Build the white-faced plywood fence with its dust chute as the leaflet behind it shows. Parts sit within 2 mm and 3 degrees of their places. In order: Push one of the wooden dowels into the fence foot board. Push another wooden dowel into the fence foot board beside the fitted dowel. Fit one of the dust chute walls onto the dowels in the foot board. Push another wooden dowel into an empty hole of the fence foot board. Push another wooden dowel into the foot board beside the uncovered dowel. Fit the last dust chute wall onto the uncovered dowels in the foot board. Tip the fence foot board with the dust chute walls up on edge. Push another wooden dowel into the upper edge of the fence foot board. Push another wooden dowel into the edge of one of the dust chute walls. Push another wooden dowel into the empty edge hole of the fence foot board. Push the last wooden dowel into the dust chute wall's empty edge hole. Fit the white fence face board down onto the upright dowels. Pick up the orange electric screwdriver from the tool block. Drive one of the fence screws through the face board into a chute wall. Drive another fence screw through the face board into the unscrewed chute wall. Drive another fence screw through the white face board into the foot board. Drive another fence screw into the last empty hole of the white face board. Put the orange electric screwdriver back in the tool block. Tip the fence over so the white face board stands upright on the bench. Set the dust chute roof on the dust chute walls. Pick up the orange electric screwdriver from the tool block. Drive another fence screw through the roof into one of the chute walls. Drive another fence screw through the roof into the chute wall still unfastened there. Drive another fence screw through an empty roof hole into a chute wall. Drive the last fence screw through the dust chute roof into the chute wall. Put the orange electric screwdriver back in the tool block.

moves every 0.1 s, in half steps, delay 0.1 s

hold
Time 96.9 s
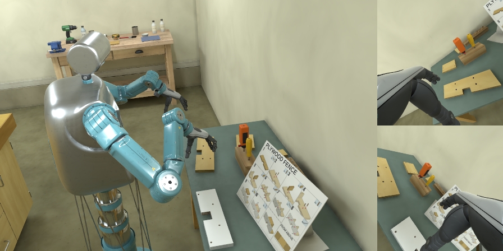C528 R497691548500600500593500537096t515488623i524605624m506606625e467676474 L467689648500600500407500463096t515512623i521394624m504394625e389672676

hold
Ri501500500
Ri502500500m501500500
Rm502500500
Rm502500500
hold
Ri501500500
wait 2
B503501502
B509505509
B518511518
B527517527
B534522534
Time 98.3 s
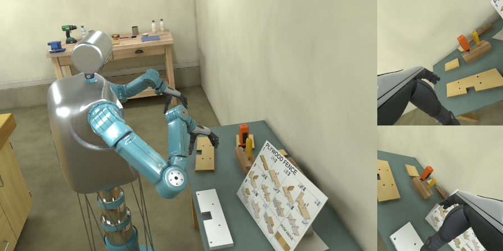C528 R501691557500600500591500541096t515488623i524605624m506606625e472676480 L467689656500600500409500460096t515512623i521394624m504394625e388672679

B541527541
B546530547
B550533551
B553535554
B554536555
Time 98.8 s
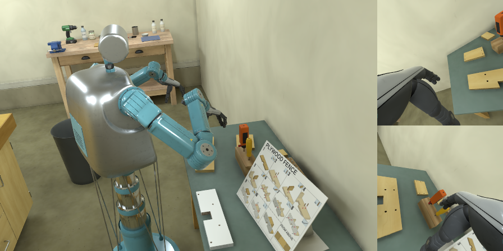C528 R515691603500600500583500556096t515488623i524605624m506606625e498676519 L465689694500600500417500444096t515512623i521394624m504394625e383672702

B554536555
B552535554
B550533551
B546530547
B541526542
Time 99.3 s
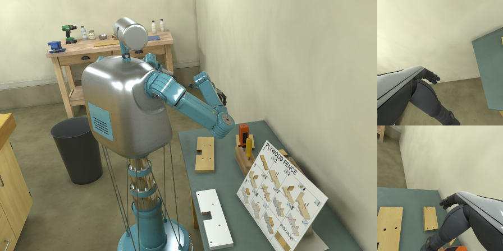C528 R521691659500600499570501572096t515488623i524605624m506606625e522676574 L453689738500600500430500428096t515512623i521394624m504394625e372672729

B534522535
B527517527
B519512519
B510506511
hold
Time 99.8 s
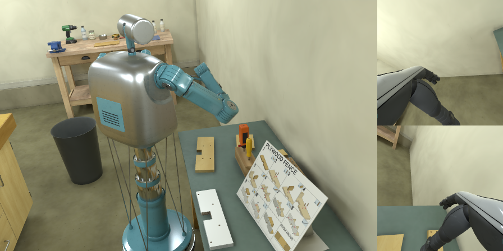C528 R519692690500600499561501579096t515488623i524605624m506606625e531676609 L443689760500600499439499421096t515512623i521394624m504394625e362672743

hold
hold
hold
hold
hold
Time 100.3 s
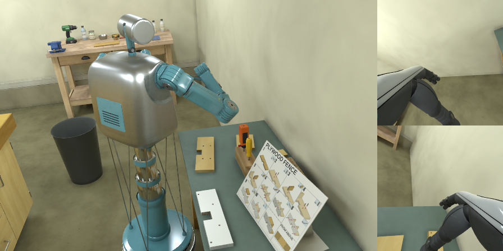C528 R519691689500600500561500579096t515488623i524605624m506606625e531676610 L443689760500600500439500421096t515512623i521394624m504394625e361672743

hold
R522508485499506502500t500504501i500492501m500495500
R549518471499514502500t500510501i500486501m500489500
R571528454499522502500t500511501i500486501m500488500
R581532445498526503500t500513500i500489500m500488500
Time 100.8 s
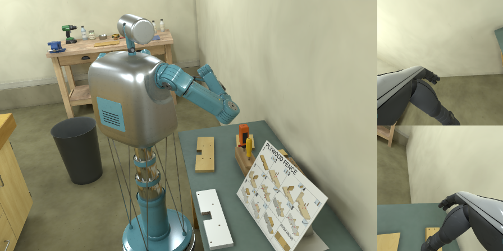C528 R526694685499600499566501575087t515495624i524594626m506599625e532675605 L443689760500600500439500421096t515512623i521394624m504394625e362672743

R585534441498530503500t500512500i500489500m500488500
R585536441499530502500t500512500i500489500m500488500
R583538437499532502500t500513500i500489500m500488500
R581538436497532501500t500511500i500488500m500488500
R580538435498534499500t500510500i500488500m500488500
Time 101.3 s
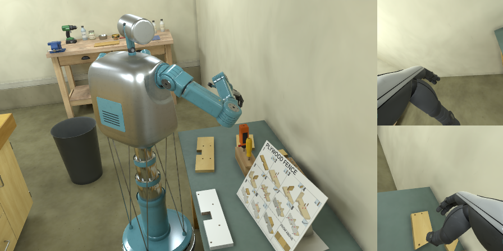C528 R548703669496600499584504554051t515513624i524577626m506580625e532668585 L443689760500600500439500421096t515512623i521394624m504394625e361672743

R578538434498534499500t500509500i500488500m500488500e496470456
R575538431498536499500t500510500i500494500m500489500e497470461
R575538428498538499500t500510500i500495500m500495500
R571540426498538499500t500504499i499496499m500497499
R568538424497538498500t502521493i498488496m500489495
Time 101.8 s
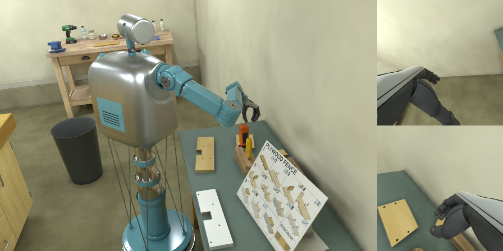C528 R568714651495600499597505524022t515528625i524564626m506565625e530661574 L443689760500600500439500421096t515512623i521394624m504394625e361672744

R565536420498540496500t500501500i500499500m500499500
R564536419498540496500t501515496i499494498m500494498
R561534415499540497500t499492503i501506502m500504503
R559532414499540497500
R556530412499536497500m500504502
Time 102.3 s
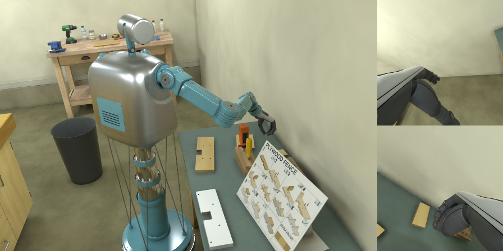C528 R585723629496600499599503487008t516537623i523559625m506560624e528660569 L443689760500600500439500421096t515512623i521394624m504394625e362672744

R554528411499534497500e495498493
R553528408498532496500e497496494
R555528409498530496500
R555530409499526497500
R554532411502522497500
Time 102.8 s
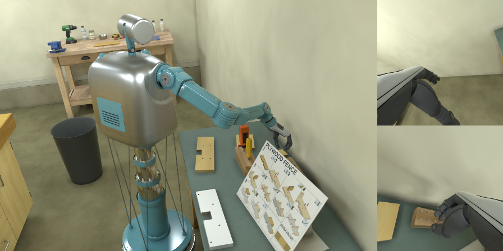C528 R600731605498600499591501459018t515530624i524563626m506563626e527660568 L443689760500600500439500421096t515512623i521394624m504394625e361672744

R553538413500518496500
R552542419499514497500
R541538438
R530528457501504498500
R520518474
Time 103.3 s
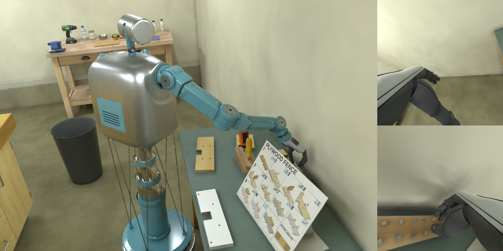C528 R613741585499600500585501447018t515530624i524563626m506563626e527665573 L443689760500600500439500421096t515512623i521394624m504394625e362672744

R511512485
R506506494498500499500
hold
hold
hold
hold
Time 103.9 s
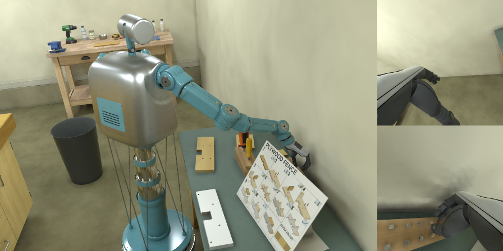C528 R615743582500600500584500446018t515530624i524563626m506563626e528667577 L443689760500600500439500421096t515512623i521394624m504394625e362672744

R501512498
R501522498
R500526500
R500522500
R500514500
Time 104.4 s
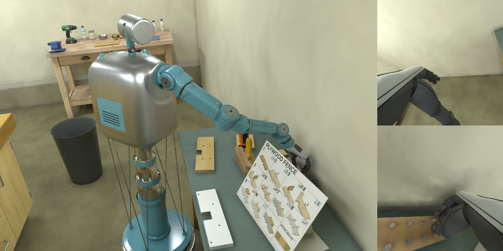C528 R615747582500600500584500446018t515530624i524563626m506563626e528669580 L443689760500600500439500421096t515512623i521394624m504394625e362672744

hold
hold
Rt500503500i500497500m500497500
Rt500505500i500494500m500494500
Rt500505500
Rt500505500i500494500m500494500
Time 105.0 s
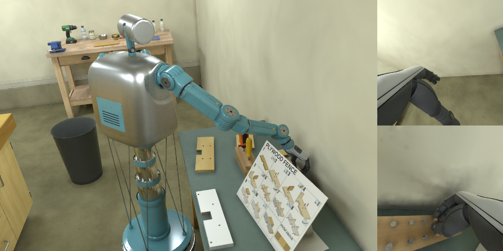C528 R615748582500600500585500447011t515533624i524559626m506559626e528670581 L443689760500600500439500421096t515512623i521394624m504394625e362672744

Rt500504500i500494500m500494500
Rt500504500i500494500m500494500
Rt500504500i500498499m500495499
Rt500501500i500497499m500499499
Rt500503499i499496499m500499499
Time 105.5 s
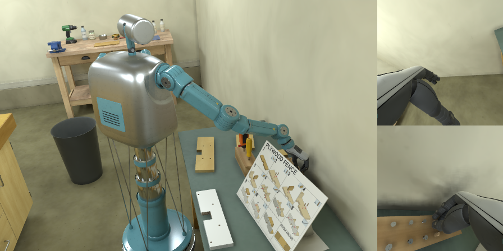C528 R615748582500600500584500447000t515538625i524554626m506551625e528670581 L443689760500600500439500421096t515512623i521394624m504394625e362672744

Ri499496499
Rt501504499i499495499m500498500
hold
hold
hold
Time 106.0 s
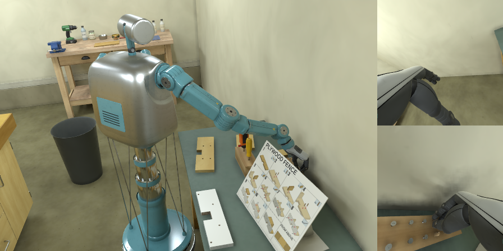C528 R615748582500600500584500447000t515539624i525552626m506550625e528670581 L443689760500600500439500421096t515512623i521394624m504394625e362672744

Ri499496499
hold
R498502499
hold
R499502497
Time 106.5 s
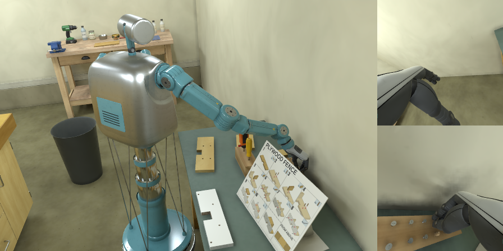C528 R615748582500600500585500447000t515540624i525551626m506550625e528670581 L443689760500600500439500421096t515512623i521394624m504394625e362672744

hold
hold
hold
hold
hold
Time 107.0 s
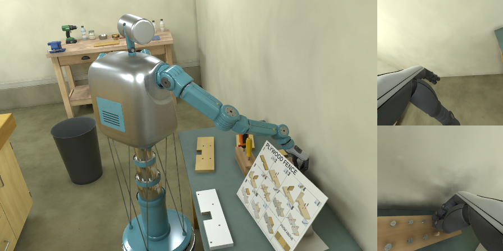C528 R615748581500600500585500447000t515540624i525551626m506550625e528670581 L443689760500600500439500421096t515512623i521394624m504394625e362672744

hold
hold
hold
hold
hold
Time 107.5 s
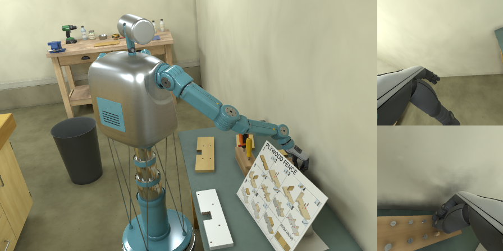C528 R615748581500600500584500447000t515540624i525551626m506550625e528670581 L443689760500600500439500421096t515512623i521394624m504394625e362672744

hold
R498490499
R498478499
R500470500t500503499i499497499m500499500
R501466503i499499499
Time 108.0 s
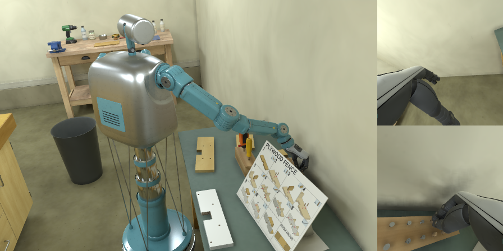C528 R615745581500600500584500446000t515540624i524549625m506550625e528669579 L443689760500600500439500421096t515512623i521394624m504394625e362672744

R496458511499498502500
R485454526500494504500m500499499
R465464552498488508500e498468468
R448478574497484510500e500476477
R440490588496480511500
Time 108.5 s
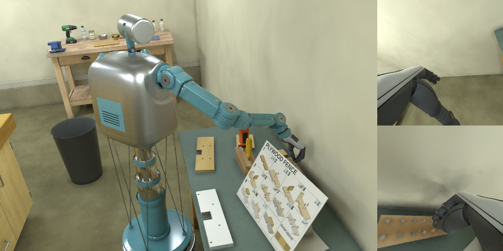C528 R610735589497600498588502452000t515541624i524550625m506550625e528662571 L443689760500600500439500421096t515512623i521394624m504394625e362672744

R439496589496480511500
R440498590496480511500
R438500591496482511500
R438500591497482510500
R436498590498480508500
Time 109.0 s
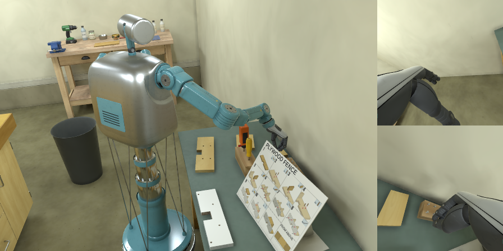C528 R593734612488599492594509467000t515541624i524550625m506550625e527663571 L443689760500600500439500421096t515512623i521394624m504394625e362672744

R435494587499480506500
R433492583500480504500
R429492581501480503500e500518521
R424492578503482499500
R419494571504482498500
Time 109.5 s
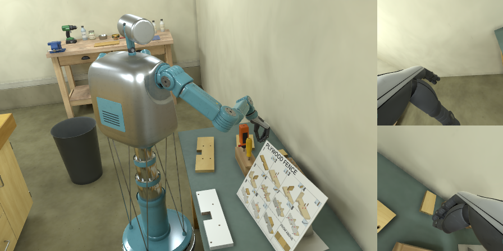C528 R575733635487598489598512485000t515541624i524550625m506550625e527669577 L443689760500600500439500421096t515512623i521394624m504394625e362672744

R413498565505482496500
R408506558505484496500
R407514552506488494500
R404520546507488495500
R401524542507488495500e469538517
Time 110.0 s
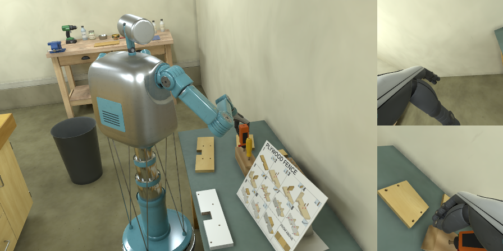C528 R551734651493599492600507500000t515541624i524550625m506550625e522678581 L443689760500600500439500421096t515512623i521394624m504394625e362672744

R401524539506490497500e467538520
R401524539506490497500e461542523
R398524535505490496500e456542523
R398524531505492496500e454540524
R408522527506492497500
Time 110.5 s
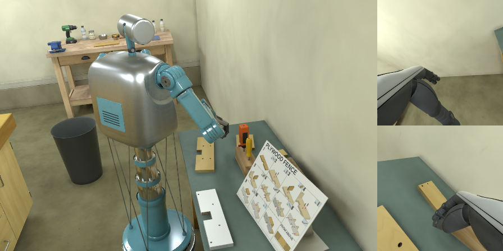C528 R525740661498600497600502509000t515541624i524550625m506550625e512689587 L443689760500600500439500421096t515512623i521394624m504394625e362672744

R422524522506494497500
R452528514504496498500
R481530505
R497524501
R500516500
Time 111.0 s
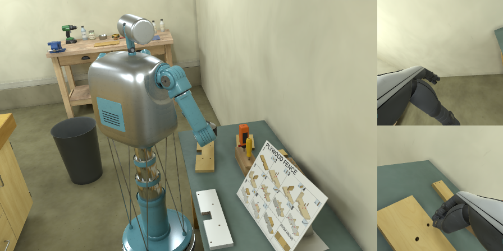C528 R511747665500600500599500513000t515541624i524550625m506550625e503695590 L443689760500600500439500421096t515512623i521394624m504394625e362672744

R500508500
hold
hold
hold
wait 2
R526490495500502500500
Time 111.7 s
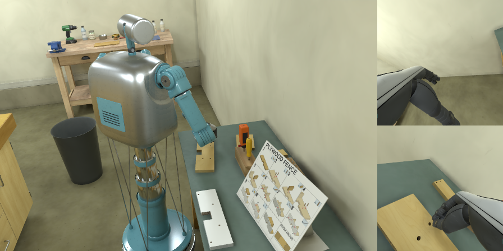C528 R511748665500600500599500513000t515541624i524550625m506550625e502695590 L443689760500600500439500421096t515512623i521394624m504394625e362672744

R556478487499506502500t500499500i500502500m500503500
R581470480499510502500t500494500i501508500m500509500e546470485
R595466477499512502500t500490501i502513501m500512501
R601464473497512501500i500511500m500510500
R601466471497512501500t500494500m500506500
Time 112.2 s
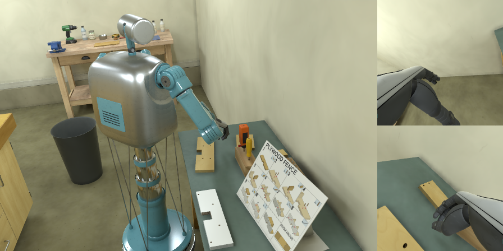C528 R529742661499600500600501506011t515534624i525560626m506559625e511690587 L443689760500600500439500421096t515512623i521394624m504394625e362672743

R601468466497512501500
R600470463497514501500e541458482
R598472460496514500500e537458484
R596476454496514500500e532460484
R594480446493516500500e526462483
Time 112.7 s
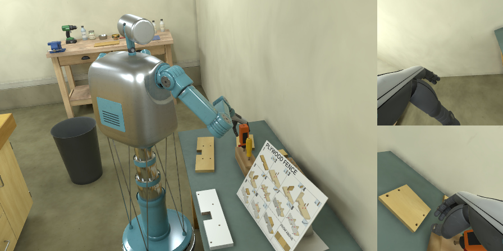C528 R556734651498600497600502494018t515530624i524563625m506563625e521679582 L443689760500600500439500421096t515512623i521394624m504394625e362672744

R593484441493518500500
R588486436493518500500
R584492431494518499500
R578496425494516499500
R574502421494516499500
